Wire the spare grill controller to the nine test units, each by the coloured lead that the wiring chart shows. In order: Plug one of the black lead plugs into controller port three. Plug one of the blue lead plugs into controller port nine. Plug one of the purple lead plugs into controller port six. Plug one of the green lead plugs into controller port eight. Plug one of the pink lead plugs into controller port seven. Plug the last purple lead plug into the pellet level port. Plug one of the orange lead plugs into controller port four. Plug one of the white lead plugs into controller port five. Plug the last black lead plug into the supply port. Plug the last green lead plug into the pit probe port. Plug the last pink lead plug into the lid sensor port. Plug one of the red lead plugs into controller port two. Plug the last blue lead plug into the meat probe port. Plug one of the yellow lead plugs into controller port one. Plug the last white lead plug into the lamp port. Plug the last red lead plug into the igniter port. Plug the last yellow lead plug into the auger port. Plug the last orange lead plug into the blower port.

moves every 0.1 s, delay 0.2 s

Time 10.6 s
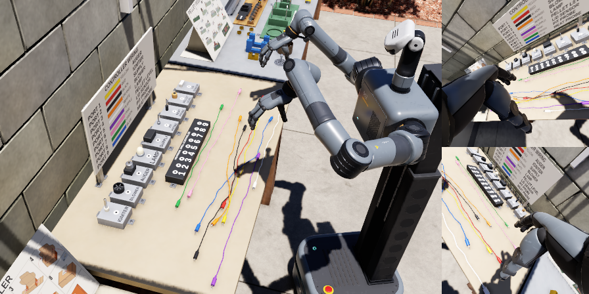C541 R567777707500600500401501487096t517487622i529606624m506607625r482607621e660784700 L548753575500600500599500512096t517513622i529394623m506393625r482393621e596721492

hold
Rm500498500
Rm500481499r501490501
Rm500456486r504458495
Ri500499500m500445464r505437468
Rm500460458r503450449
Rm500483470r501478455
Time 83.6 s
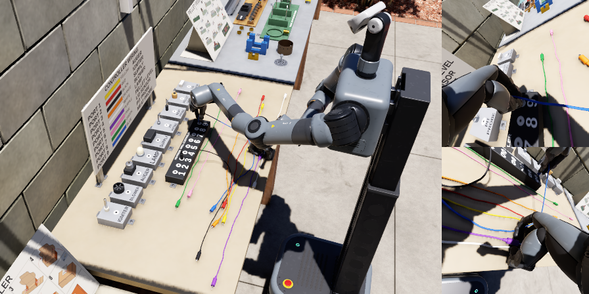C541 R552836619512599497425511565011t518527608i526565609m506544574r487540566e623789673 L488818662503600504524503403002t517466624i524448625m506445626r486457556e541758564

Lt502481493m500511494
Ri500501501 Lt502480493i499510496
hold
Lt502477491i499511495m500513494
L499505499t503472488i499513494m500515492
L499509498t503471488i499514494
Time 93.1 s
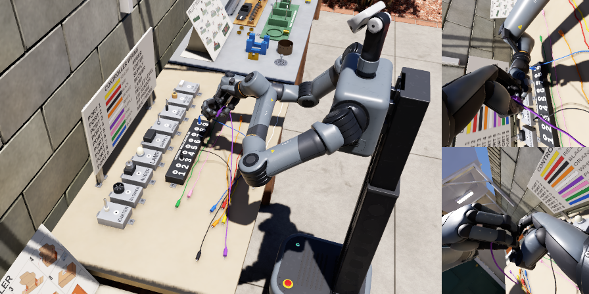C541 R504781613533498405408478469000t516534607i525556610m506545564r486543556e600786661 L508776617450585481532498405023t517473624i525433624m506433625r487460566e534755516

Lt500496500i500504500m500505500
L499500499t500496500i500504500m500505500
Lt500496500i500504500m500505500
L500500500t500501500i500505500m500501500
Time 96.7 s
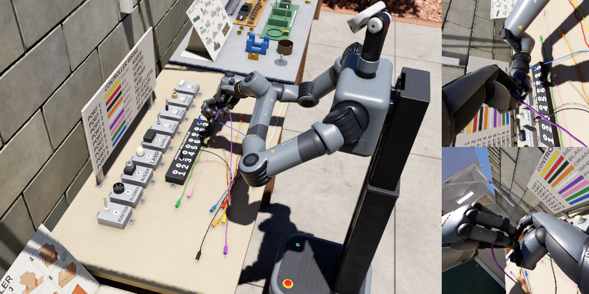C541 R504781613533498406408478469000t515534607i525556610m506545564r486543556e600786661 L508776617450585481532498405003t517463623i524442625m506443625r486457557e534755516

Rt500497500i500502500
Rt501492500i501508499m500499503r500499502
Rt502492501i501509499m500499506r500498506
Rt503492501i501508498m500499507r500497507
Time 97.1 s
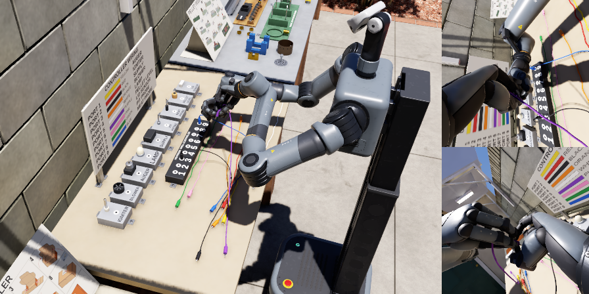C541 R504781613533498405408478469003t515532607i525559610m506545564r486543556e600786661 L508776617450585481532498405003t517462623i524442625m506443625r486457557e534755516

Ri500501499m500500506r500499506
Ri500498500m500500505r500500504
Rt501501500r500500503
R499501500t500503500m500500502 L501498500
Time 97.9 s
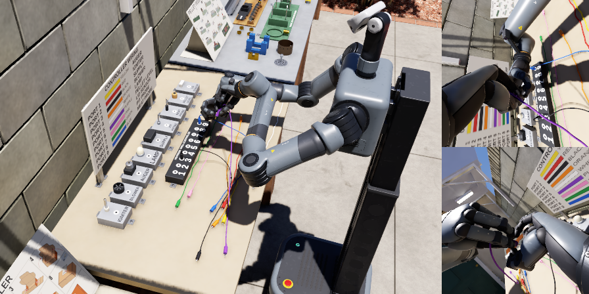C541 R504782614533498405408478469014t518524608i526565609m506544574r487540566e599785661 L508776617450585481532498405003t517462623i524443625m506444625r486457557e534755516

R491504523
R493502518
R497501509 L500500500
R500500502
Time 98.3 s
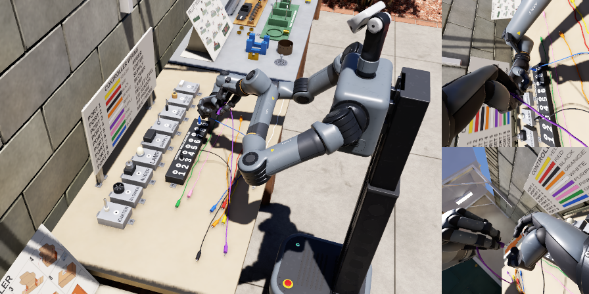C541 R500784621533498405407479469011t517527608i526565609m506544575r487540566e594781662 L509774618450585481532498405003t517462623i524443625m506444625r486457557e533754517

hold
hold
R501501505502501500500 L497501502501500498500
R502501510505503499500 L493502503502501496500
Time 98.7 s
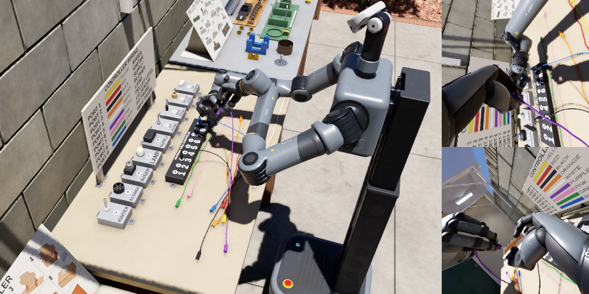C541 R499785624532498405408478469010t517528608i526565609m506544575r487540566e592780663 L509774618450585481532498405003t517462623i524443625m506444625r486457557e533754517

R503502518509505498500 L487503505504501494500
R505503525512507497500 L482504507506502492500
R507503530514508496500 L479506508507503490500
R507504531515508496500e523497526 L478506509507503489500
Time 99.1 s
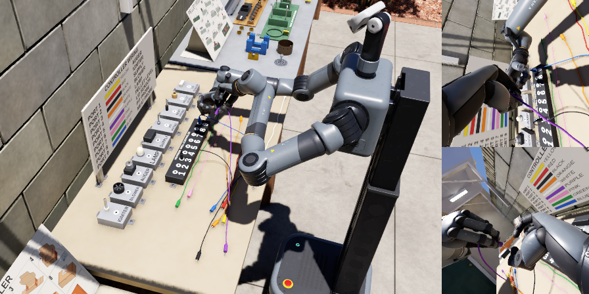C541 R499786628529505404406482471010t517528608i526565609m506544575r487540566e596781666 L506775619455588484532499405003t517462623i524443625m506444625r486457557e534755516

R506504530516509496500e522495525 L477506509507502489500
R506504530516509496500 L477506509507502490500
R507503530515508496500 L478508509508503490500
R507503530515508496500 L478511508508503489500
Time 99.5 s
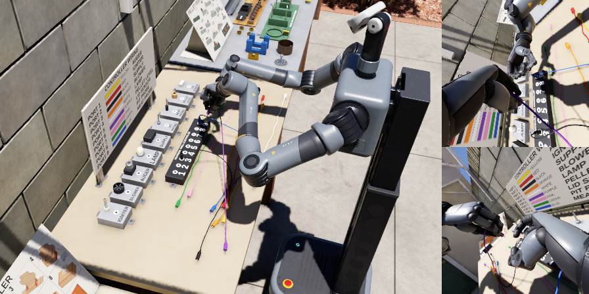C541 R501788641517525405402493481010t517528608i526565609m506544575r487540566e605780677 L497778623469595495528504404003t517462623i524443625m506444625r486457557e534756516

R506504530515509496500 L477515508507502489500
R506504530515509495500 L477518509507502490500
R506504530515509495500 L478519509507502490500
R506504529516508496500 L481521508507503491500
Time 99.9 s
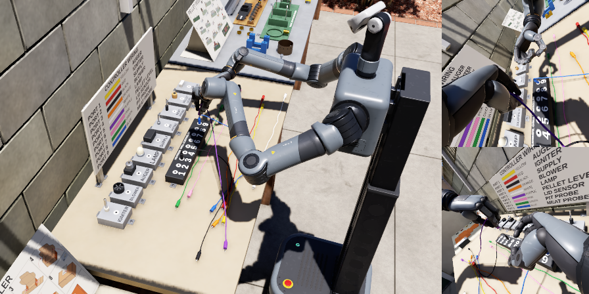C541 R504790655507546411400501493010t517528608i526565609m506544575r487540566e613777685 L488783627485599507526510404003t517462623i524443625m506444625r486457557e534757520

R506504528516508496500 L485524505505502493500
R506504529515509496500 L490526503503501496500
R506504529515509496500 L496529502
R506506528516508496500 L499531500
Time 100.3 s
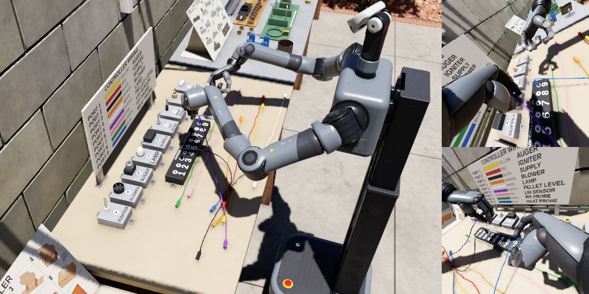C541 R506793669500565424401508507010t517528608i526565609m506544575r487540566e619772691 L480793631499599516524516404003t517462623i524443625m506444625r486457557e534758525

R505509527516508496500 L500529499500500500500
R505513526515509496500 L500528499
R505517524515509496500 L500524500
R504519524516509496500 L501519500
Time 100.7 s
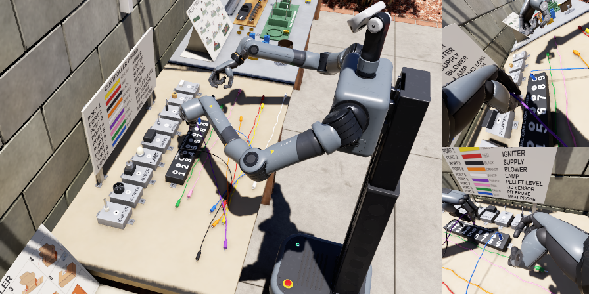C541 R508796682495581442403510522010t517528608i526565609m506544575r487540566e624768695 L479805631501598517523517404003t517462623i524443625m506444625r486457557e536762528

R504520524516508496500 L501513500e501502500
R505521524516508496500 L500508500
R505522524516509496500
R504522523515509496500
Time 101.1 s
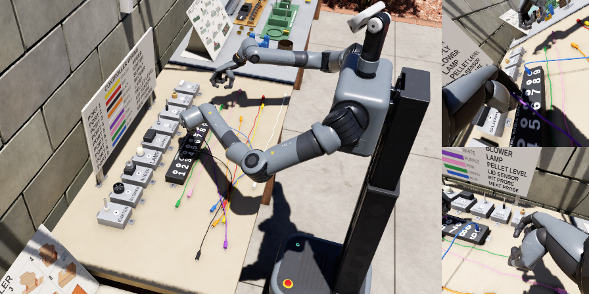C541 R509804694493593463407508536010t517528608i526565609m506544575r487540566e626767697 L479814632501598517523517404003t517462623i524443625m506444625r486457557e537765529

R503524518514508496500 L501500500
R502527513513507496500
R501530506511506497500
R500530502509505498500
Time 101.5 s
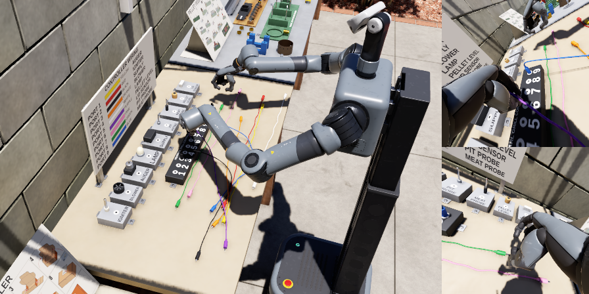C541 R511814705496599486413503549010t517528608i526565609m506544575r487540566e626769695 L479815632501598517524517404003t517462623i524443625m506444625r486457557e537765529

R500525499506504499500
R500516499504502499500
R500508499
R500502500501500500500
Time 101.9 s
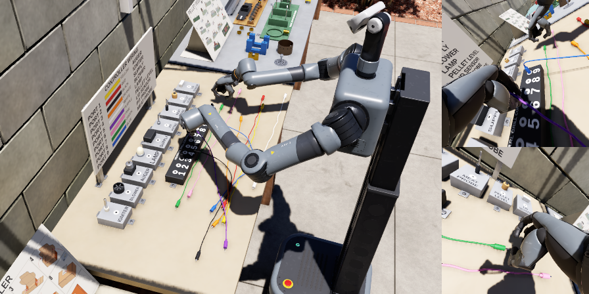C541 R511826707498600500417499556010t517528608i526565609m506544575r487540566e624774691 L479815632501598517524517404003t517462623i524443625m506444625r486457557e537765529

hold
hold
R500503497 L500501500
R499508495 L500502500
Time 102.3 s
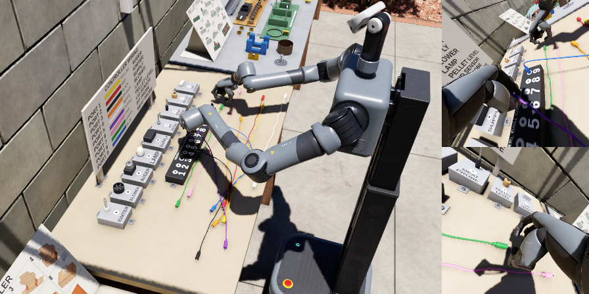C541 R512829707499600502417498556010t517528608i526565609m506544575r487540566e623775690 L479815632501598517524517404003t517462623i524443625m506444625r486457557e537765529

R499513494 L500503500501499499500
R499515494 L499504500
R500514495500501500500 L499503500500500500500
R500510498 L500502500
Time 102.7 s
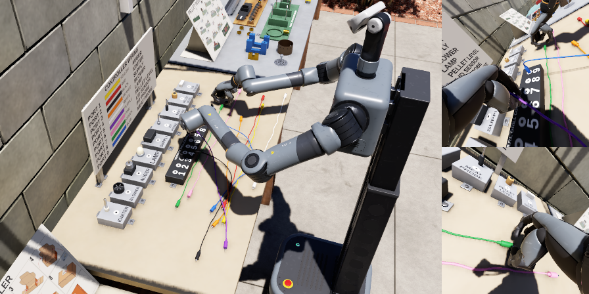C541 R511833705499600502417498556010t517528608i526565609m506544575r487540566e623776689 L479816632502598518524517405003t517462623i524443625m506444625r486457557e537765529

R500507500e498499500 L501503499
R500505500 L500504499
L500503500
L500503500
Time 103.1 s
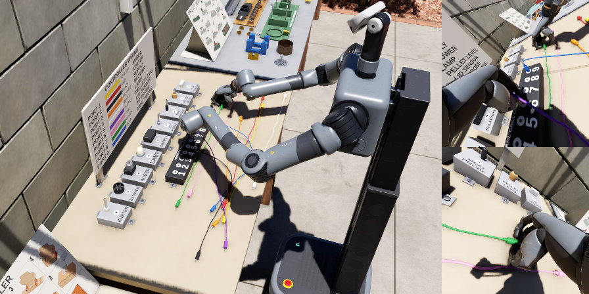C541 R511837704499600502417498556010t517528608i526565609m506544575r487540566e622777687 L479817631501598518524517404003t517462623i524443625m506444625r486457557e538766530

R500502500t501499500
hold
hold
hold
L500506500t503477490i499512495m500513494
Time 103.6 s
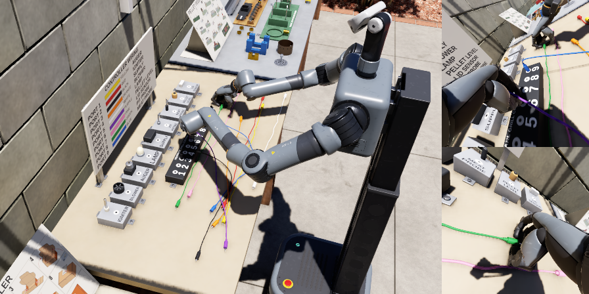C541 R511837704499600502417498556010t517528607i526565609m506544575r487540566e622777688 L479818632501598518524517405003t517462623i524443625m506444624r486457557e538766530

Rt500499501 L500509499t503475489i499513494
L500512498i499513495
L500514498m500513493
L500515498
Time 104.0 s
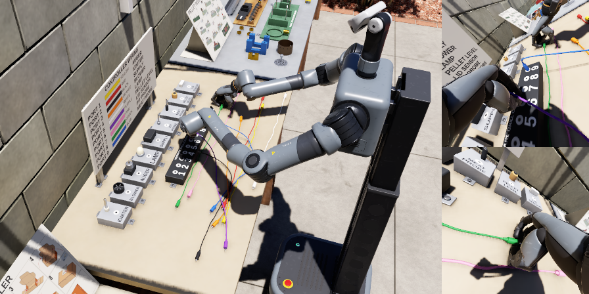C541 R511837704499600502417498556010t518528607i526565609m506544575r487540566e622777688 L479819631501598518524518405002t517462623i524443624m506444624r486457557e538766530

L500517498
L500517498
hold
Rt500499501
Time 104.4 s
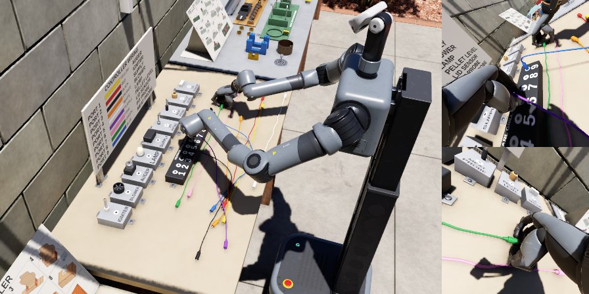C541 R512837704499600502417498556010t518528607i526565609m506544575r487540566e622777687 L479821631500598519524518405001t518460622i524442625m506444624r486457557e538767531

hold
Rt500502501i500497500
Rt500504500i500495500
Ri500495500
Rt500503500i500495500
Ri500495500
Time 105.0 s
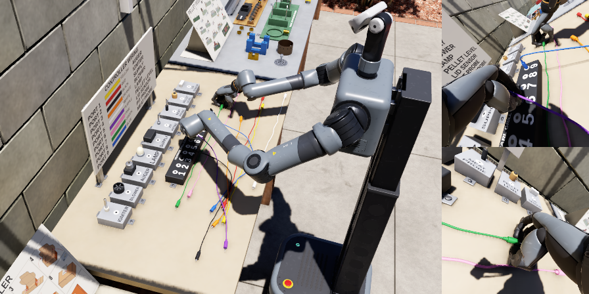C541 R512837704499600502417498556007t518530608i525562609m506544575r487540566e622777688 L479821631500598519524519405001t518460622i524442625m506444624r486457557e538767531

Ri500495500
Rt500499499i500499499
R498503501t500501499i500498498m500500498r500500498
Rt500502499i500498498m500500497r500500497
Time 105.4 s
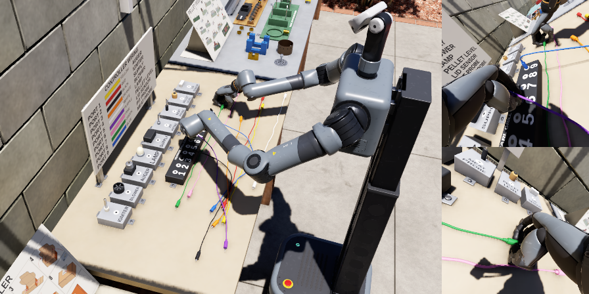C541 R512837704499600502417498556002t518532608i525557610m506544575r487540566e622777688 L479821631500598519524518405001t518460622i524442625m506444624r486457557e538767531

Rt501504499i500496499m500500497r500500497
Rm500500497r500500497
R498503501m500500497r500500497
Rm500500497r500500497
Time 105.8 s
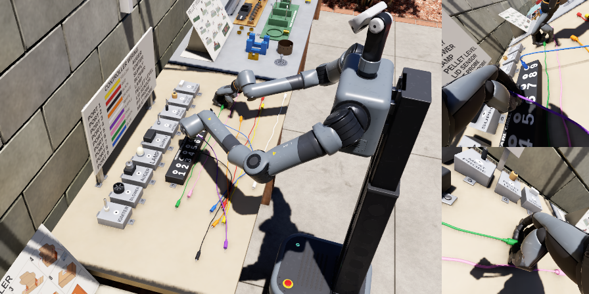C541 R512837704499600502417498556002t517532607i525556608m506544572r487540564e622777687 L479821631500598519524518405001t518460622i524442625m506444624r486457557e538767531

Rt500504499m500500497r500500497
Rm500500497r500501498
hold
hold
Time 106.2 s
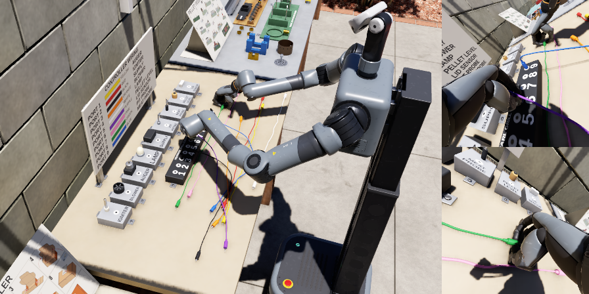C541 R512837704499600502417498556002t517532607i525556609m506544568r487540560e622777687 L479821631500598519524518405001t518460622i524442625m506444624r486457557e538767531

Rm500501499r500501499
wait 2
R498499501t501507498i499494497 L500506499500500499500t501488496i499507498m500507497
R498494501499499500500t501510496i499491495 L500501500500500500500t501500500i500501500m500501500
R498485501497498501500t502511496i499490494m500500499r500501499 L500500500t500501500i500499500m500499500
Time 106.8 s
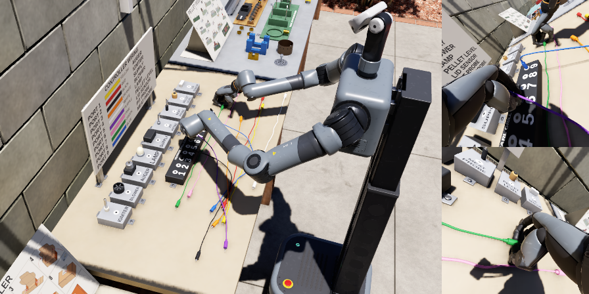C541 R512837704499600502417498556002t517532607i525556609m506545565r487542558e622777687 L479821631500598519524519405001t518460622i525442625m506444624r486457557e538767531

R500477500494496501500i499490494 Lt500501500i500499500m500498500
R501473496490494502500t503511496m500500498 L500499500t499501500i500498500m500498500
R499472491487493504500r500500499 L500495500t499502500i500498500m500497500
R498475484485492504500 L500489500t499510500i501492499m500490499r500501504
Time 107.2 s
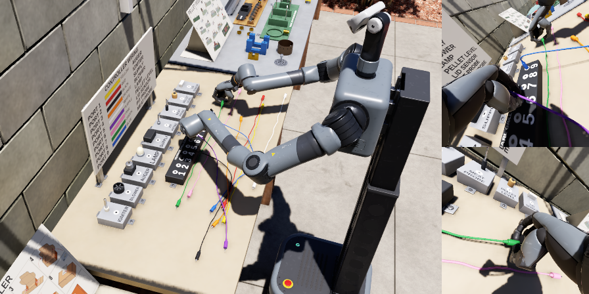C541 R511830704498600495415501553000t516534607i525555609m506545565r486543557e624775690 L479821631500598519524518405006t518463623i525439625m506442625r486457557e539767530

R498477478484491504500 L500483500t499511500m500489499r500501505
R499478475484491504500 L500476499t500508501i500496500m500494500r500501505
R499478474484491504500 L501470500r500501505
R498478474484491504500 L501467500r500501505
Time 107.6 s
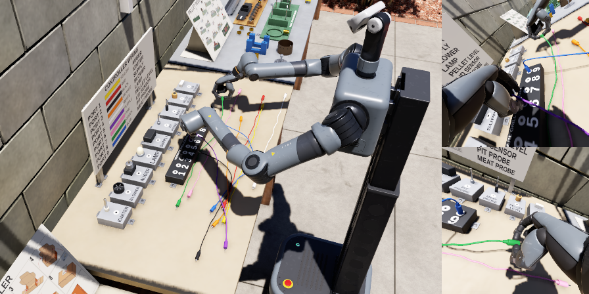C541 R510819695494596472409506542000t516534607i525555609m506545563r486543556e626771694 L479815631500598519524518405024t517472623i525432624m506432624r487458561e538766529

R497479475484492504500 L500466500r500501504
R497479474484492504500 L503466499499499502500
R497479474484491504500 L506467497498499504500
R498479474484491504500 L511467496497499505500
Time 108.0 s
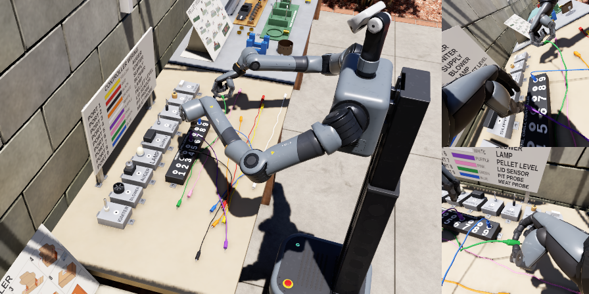C541 R510810683494586450404510528000t516534607i525555609m506545563r486543556e627770695 L479801631500598519524518405025t517474624i525432625m506432624r487460566e536762526

R497480473484491505500 L513468495496499507500e496489487
R497482472484491505500 L515469495495499508500
R497485470484491504500 L515469494495498508500
R496488468484491504500 L515470494495498508500
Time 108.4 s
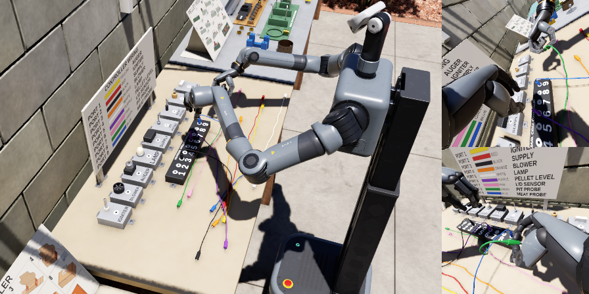C541 R508800670497571430401508513000t516534607i525555609m506545563r486543556e625771694 L484787629490599514524516404025t517474624i525432625m506432624r487460567e534758521

R496490466485491504500 L515470494495499508500
R496490465485492504500 L516473495495499508500
R496490465484492504500 L516478494495498509500
R496490465484491504500 L518483494494498510500
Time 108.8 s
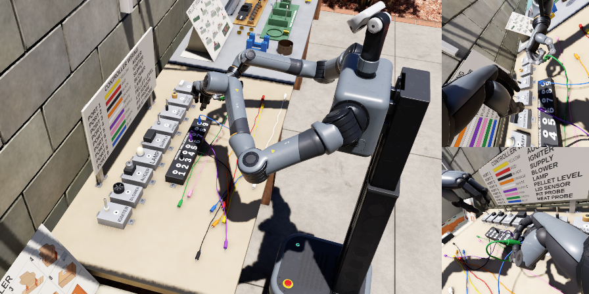C541 R507794655504553415400504498000t516534607i525555609m506545563r486543556e620775689 L490773626477597506525512404025t517474624i525432625m506432624r487460567e533754518

R496491465484491504500 L519487493494498510500
R496491465484491504500 L518489493494498510500
R496491464484491504500t504511495 L518490493493498510500
R495491464485492504500e482507481 L519489493493498510500
